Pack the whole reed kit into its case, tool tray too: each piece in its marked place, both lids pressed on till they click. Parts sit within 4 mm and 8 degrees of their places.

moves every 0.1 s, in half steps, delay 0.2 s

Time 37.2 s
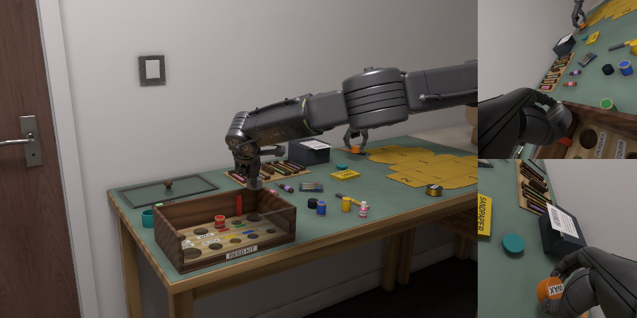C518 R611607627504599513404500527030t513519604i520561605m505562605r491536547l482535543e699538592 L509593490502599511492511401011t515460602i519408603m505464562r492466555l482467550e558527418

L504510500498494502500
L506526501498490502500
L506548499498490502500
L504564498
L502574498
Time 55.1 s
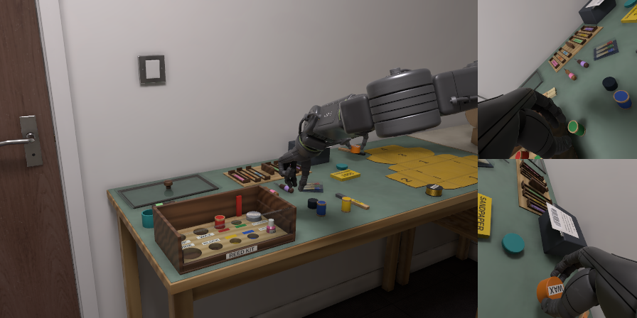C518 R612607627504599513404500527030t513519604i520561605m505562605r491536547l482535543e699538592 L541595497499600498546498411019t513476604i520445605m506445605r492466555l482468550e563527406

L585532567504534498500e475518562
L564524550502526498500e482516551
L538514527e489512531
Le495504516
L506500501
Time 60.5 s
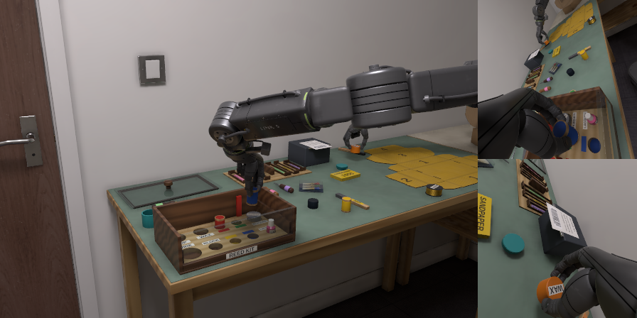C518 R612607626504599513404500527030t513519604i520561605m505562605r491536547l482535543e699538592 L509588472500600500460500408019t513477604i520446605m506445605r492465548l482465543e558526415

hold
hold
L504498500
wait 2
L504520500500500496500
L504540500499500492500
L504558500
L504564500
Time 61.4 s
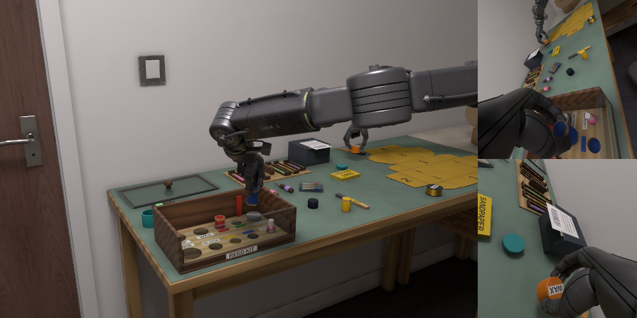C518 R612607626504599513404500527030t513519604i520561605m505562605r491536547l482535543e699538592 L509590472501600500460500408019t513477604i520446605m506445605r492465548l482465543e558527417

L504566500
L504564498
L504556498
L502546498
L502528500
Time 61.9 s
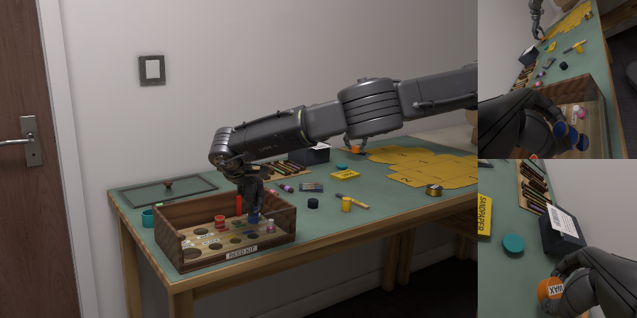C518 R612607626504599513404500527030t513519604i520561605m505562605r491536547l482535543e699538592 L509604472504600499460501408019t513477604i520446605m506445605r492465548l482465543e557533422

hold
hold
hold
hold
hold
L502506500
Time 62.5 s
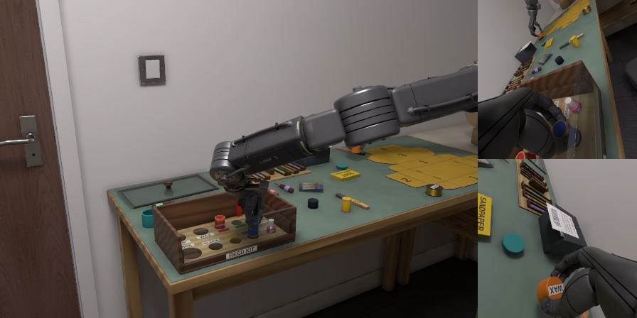C518 R612607626504599513404500527030t513519604i520561605m505562605r491536547l482535543e699538592 L509609472504600499460501408019t513477604i520446605m506445605r492465548l482465543e557535424

L502512500
L504518500500500498500
L504518498
hold
hold
L502500500
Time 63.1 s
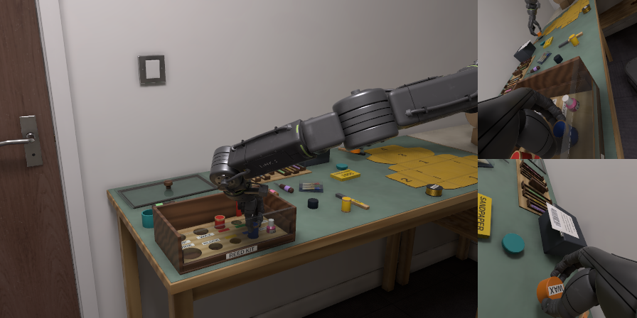C518 R612607627504599513404500527030t513519604i520561605m505562605r491536547l482535543e699538592 L509612472505600499460501408019t513477604i520446605m506445605r492465548l482465543e557537426

hold
hold
hold
Lt500493498i499504499m500503499
Lt500501500i500501500m500501500
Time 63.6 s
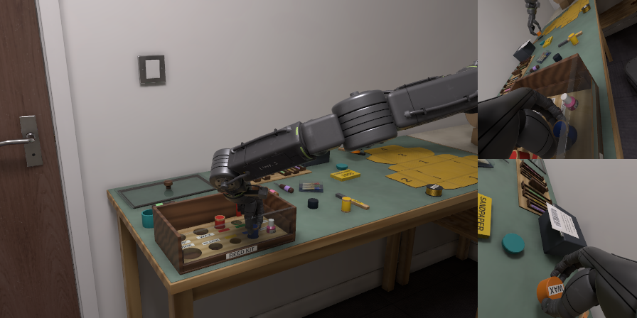C518 R612607627504599513404500527030t513519604i520561605m505562605r491536547l482535543e699538592 L509612472505600499460501408019t513477604i520446605m506445605r492465548l482465543e557537426

Li500499500m500499500
Lt500501500i500498500m500498500
Lt500501500i500497500m500497500
Lt500502500i500497500m500497500
Lt500508500i500491500m500492500r500501502l500500502
Lt500513500i500486500m500487500r500501505l500501502
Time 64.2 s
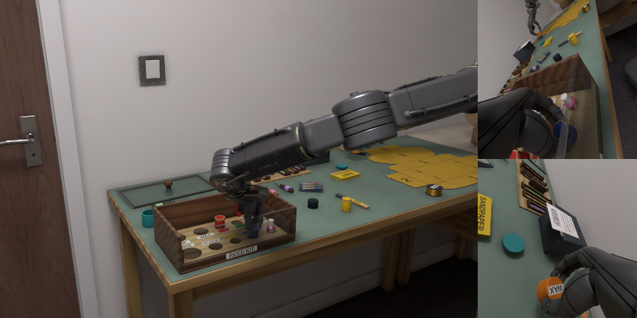C518 R612607626504599513404500527030t513519604i520561605m505562605r491536547l482535543e699538592 L509612472505600499460501408024t512480604i520443606m506442605r492465548l482465543e557537426

Lt500514500i500486500m500486500r500501505l500502505
Lt500509500l500500503
Ll500500502
Lr500500502l501500501
L504500498l500500501
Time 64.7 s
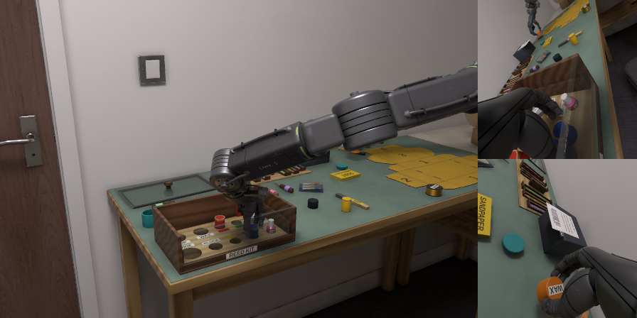C518 R612607626504599513404500527030t513519604i520561605m505562605r491536547l482535543e699538592 L509612472505600499460501408055t512495605i520427606m506426605r492466553l482466547e557537426

Lr500500502l500500501
Ll500500501
L502498500l501501502
L502496500l501500501
L502490500l500500501
L504476500
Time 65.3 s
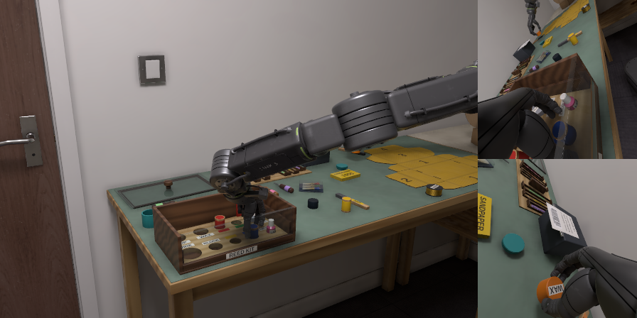C518 R612607626504599513404500527030t513519604i520561605m505562605r491536547l482535543e699538592 L509613472505600499460501408056t512495604i520427606m506426605r492466555l482467550e557538426

L504456498e499472486
L504428498
L502396498
L521392510
L554412527500498500500
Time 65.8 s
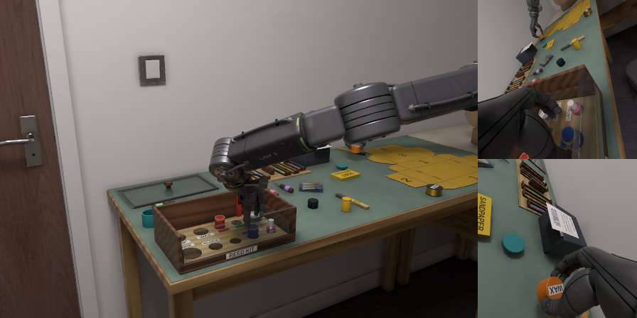C518 R612607627504599513404500527030t513519604i520561605m505562605r491536547l482535543e699538592 L509602472504600499460501408056t512495604i520427606m506426605r492466555l482467550e557531421

L588448546500498502500
L612480556
L623498563500496500500
L627508565500496500500
L629510567e505494486
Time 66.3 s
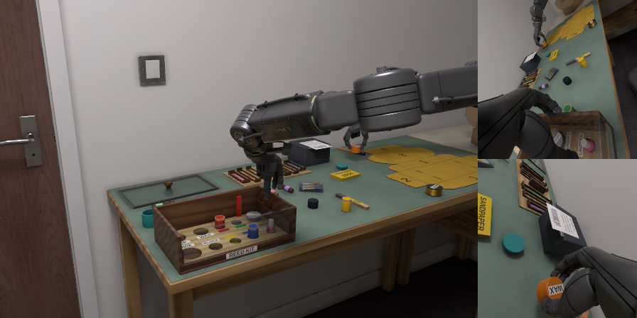C518 R612607626504599513404500527030t513519604i520561605m505562605r491536547l482535543e699538592 L526591481503600498461499408056t512495604i520427606m506426605r492466555l482467550e561526409

L629512565500498500500e500494498
L629512567502496500500
L629514565
L629514565500496500500
L629514565
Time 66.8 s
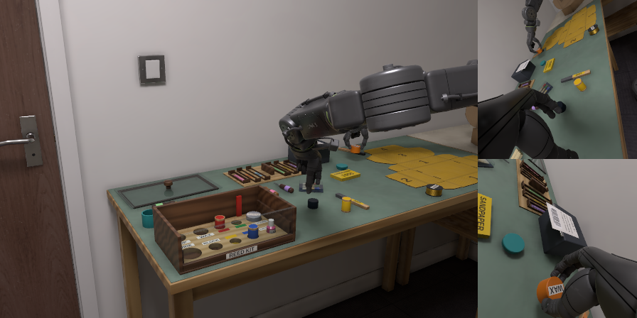C518 R612607627504599513404500527030t513519604i520561605m505562605r491536547l482535543e699538592 L552593495502600498464499407056t512495604i520427606m506426605r492466555l482467550e562525408

L629512567500498500500
L627512565502498500500e474508572
L627512565502496500500e473512582
L627512563500496500500e474518594
L627512565500496500500e479530609
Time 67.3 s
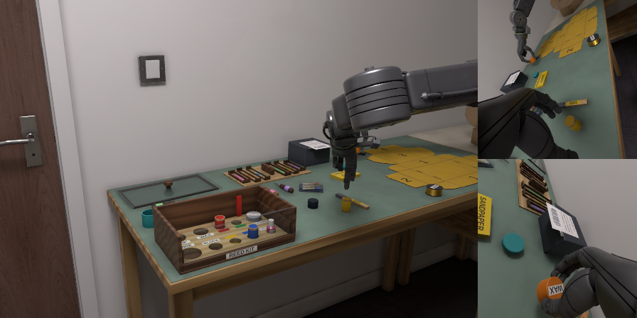C518 R612607627504599513404500527030t513519604i520561605m505562605r491536547l482535543e699538592 L579597509501600497466498406056t512495604i520427606m506426605r492466555l482467550e557526420

L627512565500496500500
L627512565
L625512565502496500500
L625512565502496500500
L625512563500496502500e531560635
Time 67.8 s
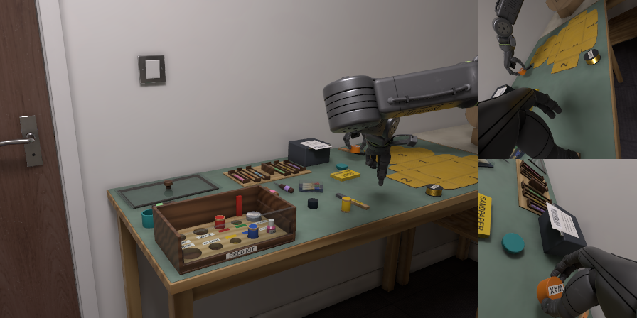C518 R612607627504599513404500527030t513519604i520561605m505562605r491536547l482535543e699538592 L605599523501600497468497405056t512495604i520427606m506426605r492466555l482467550e554535444

L625512563500496502500e543556638
L625512563500496502500e555552635
L625512563e567550628
L625510563502496500500e580548621
L619510560502496500500e583540609
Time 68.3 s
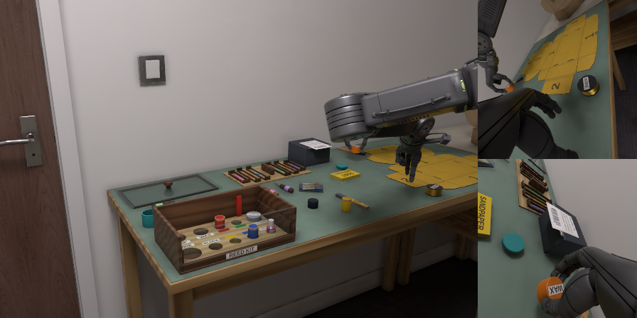C518 R612607627504599513404500527030t513519604i520561605m505562605r491536547l482535543e699538592 L632602537499600496471496405056t512495604i520427606m506426605r492466555l482467550e564547473

L606510553
L579508539
L546504520500498500500
hold
hold
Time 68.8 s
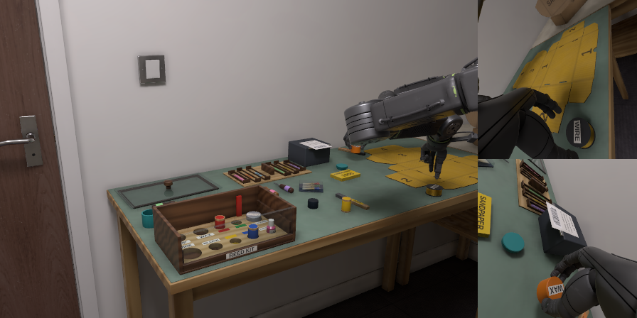C518 R612607627504599513404500527030t513519604i520561605m505562605r491536547l482535543e699538592 L653604547499600496472496404056t512495604i520427606m506426605r492466555l482467550e579554491

hold
hold
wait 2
L498500496
L497500494
hold
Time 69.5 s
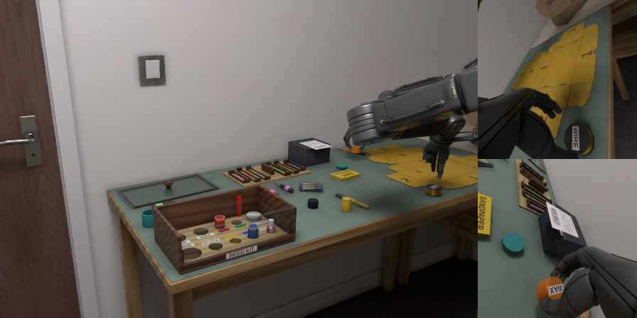C518 R612607627504599513404500527030t513519604i520561605m505562605r491536547l482535543e699538592 L653604548499600496473496404056t512495604i520427606m506426605r492466555l482467550e580554492

hold
hold
hold
L500520500
L500540502500502502500
L500552502
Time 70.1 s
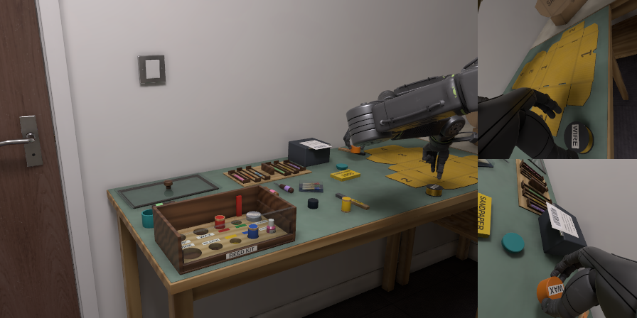C518 R612607627504599513404500527030t513519604i520561605m505562605r491536547l482535543e699538592 L652605547499600496473496404056t512495604i520427606m506426605r492466555l482467550e579555491

L500548500
L498542498
L500536496
L498524498
hold
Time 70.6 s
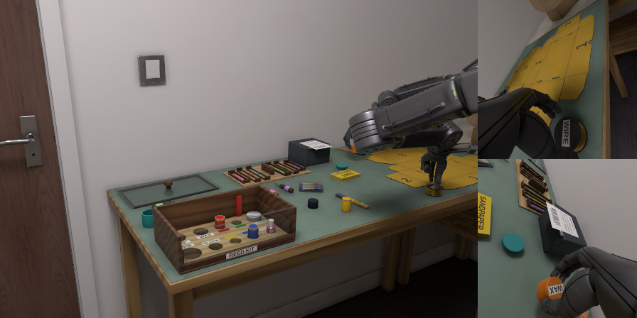C518 R612607627504599513404500527030t513519604i520561605m505562605r491536547l482535543e699538592 L652615548498600496472495404056t512495604i520427606m506426605r492466555l482467550e581560489

L500502498
hold
hold
R500476496 Lt500494500i500504500m500506500
R500452496 L500500498t500489500i500510500m500511500
R500428498 Li500510500
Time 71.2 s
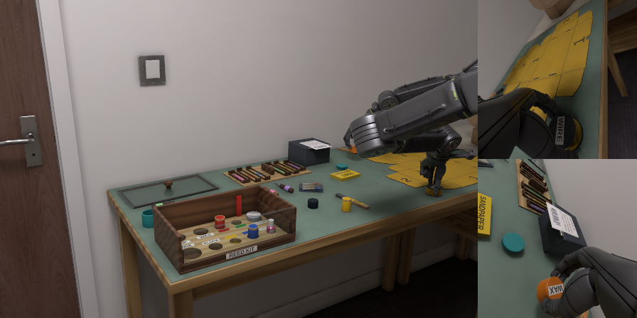C518 R612607627504599513404500527030t513519604i520561605m505562605r491536547l482535543e699538592 L652617548498600496472495404056t512495604i520427606m506426605r492466555l482467550e582561489

R502422496 Lt500496500i500501500m500502500
R500440496 Lt501491499i499500499m499502499r500500498l501500498
Lt501485498i499503499m499505499
L500492498i499505499m500506498r500500498e496490504
L498480496t501485497i499509499m500509498r500500498l501500498e494484505
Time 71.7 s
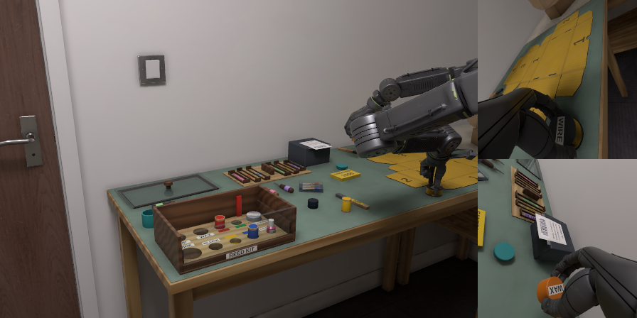C518 R612594627504599514404500527030t513519604i520561605m505562605r491536547l482535543e702532593 L652617548498600496472495404043t513488605i520432605m505432605r492466554l482467549e582561489

L496466496m500510498r500500498e490480505
L489456489r500500498l500500498e480476498
L462450475500504500500r500500498l500500498e456464478
L429446456500508500500e430452450
L405450442500510500500t500484497i500507499m500508498r500500498l500500498e414442425
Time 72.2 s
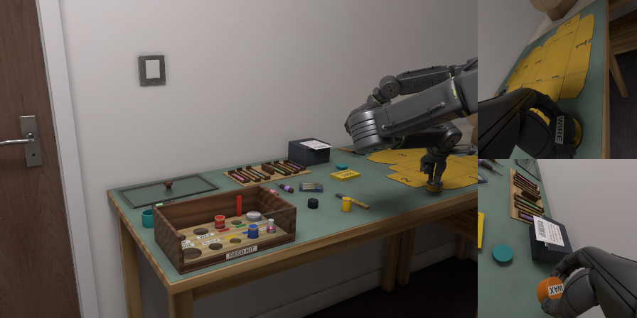C518 R612594627504599513404500527030t513519604i520561605m505562605r491536547l482535543e702532593 L651612547498600496472496404041t513487604i520433605m505433605r492466551l483467546e578556489

L393454435500512500500e414438406
L391456435500512500500e420434397
L393458435500512500500t500484498r500499498l500499499e429430390
R502498498 L393458435500512500500
L391458433498512500500
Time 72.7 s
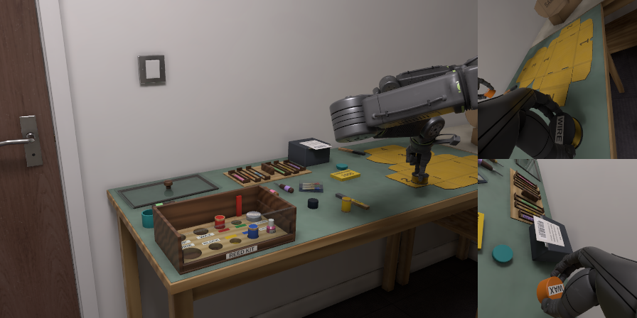C518 R612594627504599513404500527030t513519604i520561605m505562605r491536547l482535543e702532593 L631602536498600497465496406041t512487604i520433605m505433605r492466549l482467544e561544470

L391458433498510500500
Rt499510497m500495499 L393458435498510500500r499499499l500499499
L401462439500510500500
L416466451500510498500
L445478467
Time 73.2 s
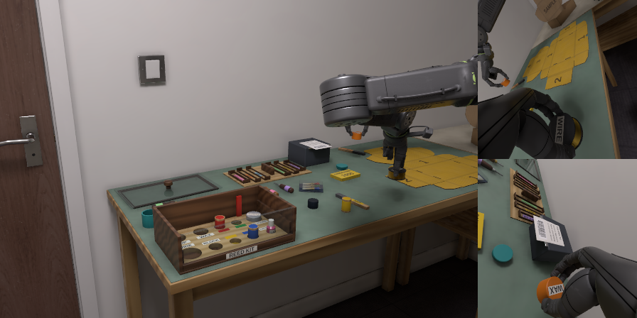C518 R612594627504599513404500527030t513519604i520561605m505562605r491536547l482535543e702532593 L608593522498600496457496410041t512487605i520433605m505433605r492465547l482465543e553529444

L473488484
hold
hold
hold
Rt501510498m500494498
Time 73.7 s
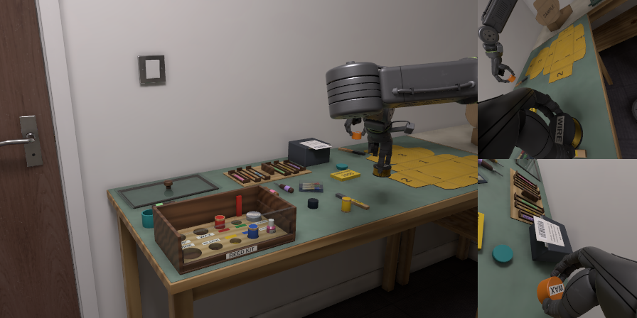C518 R612594627504599513404500527030t512519604i520561605m505563605r491536547l482535543e702532593 L599590517499600497454496411041t512487605i520433605m505433605r491464547l482465542e554526435

hold
hold
B502504501
B506510503
B511518506
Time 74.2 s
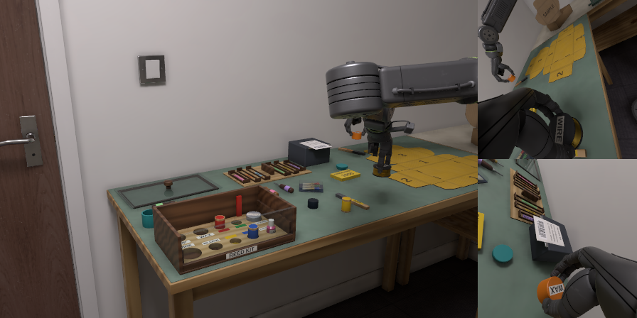C518 R612594627504599513404500527030t512519604i520561605m505562605r491536547l482535543e701532593 L599590517499600496454496411041t512487605i520433605m505433605r491464547l482465542e553526435

B516526509
B520533512
B523539514
B526545516
B530550518
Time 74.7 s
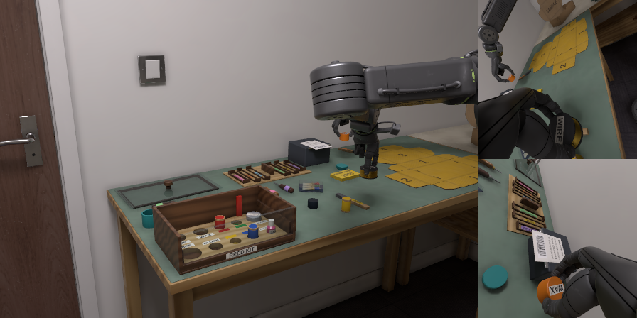C518 R593594621503599513403500524030t512519604i520561605m505562605r491536547l482535543e680532589 L583590511499600496457496410041t512487605i520433605m505433605r491464547l482465542e538526427

Rt502510499 B532555520
B534558521
B536561521
B537562522
B537563522
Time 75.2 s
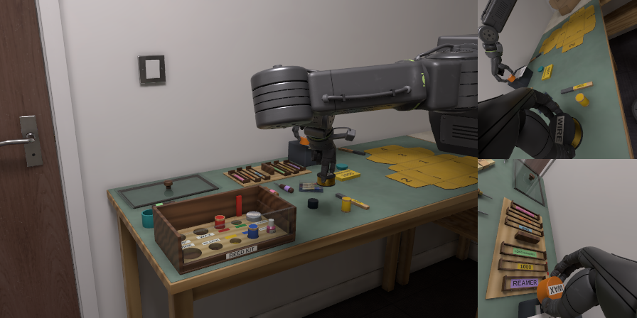C518 R551594607503599514402500518030t514519605i520561605m505562605r491536547l482535543e639532581 L549590497499600496463496407041t512487605i520433605m505433605r491464547l482465542e509526408

B536563522
B536561522
B534559521
L502498498t502484497i498507499m501508498r500499500 B533556520
B531552518
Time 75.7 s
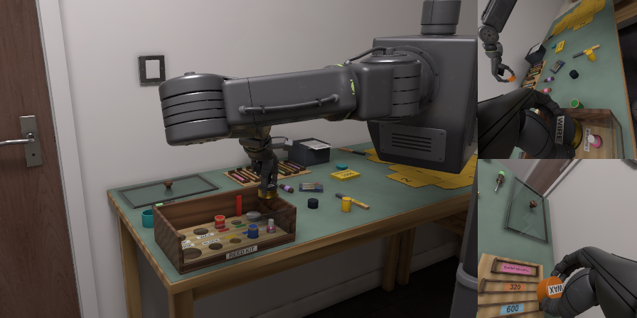C518 R504593586502599514400500510030t514519605i520561605m505562605r491536547l482535543e594532568 L511590476499600496471496404041t512487605i520433605m505433605r491464547l482465542e478526385

Rt499510498 B528547517
B524541515
L506498501500500502500 B521535513
B517528510
B513521507
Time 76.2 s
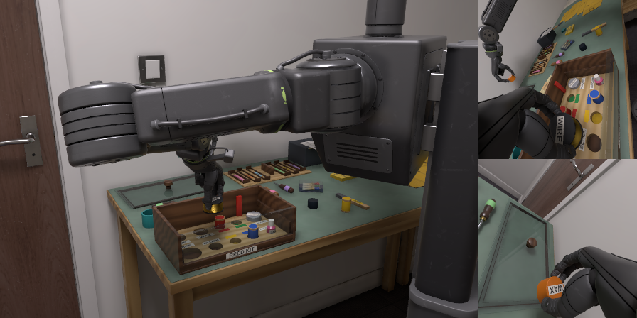C518 R468594567501599514400500504030t513520605i520561605m505562605r491536547l482535543e562532556 L482590458500600496477496403042t513487604i520433605m506433605r491464547l482465542e457526366

B508514505
hold
hold
hold
hold
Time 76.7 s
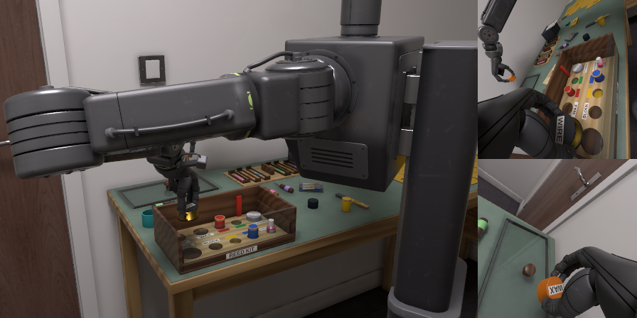C518 R457594561501599514400500502030t513520605i520561605m505562605r491536547l482535543e554532552 L473590452499600496479496402042t513487604i520433605m506433605r491464547l482465542e451526361

hold
hold
hold
hold
hold
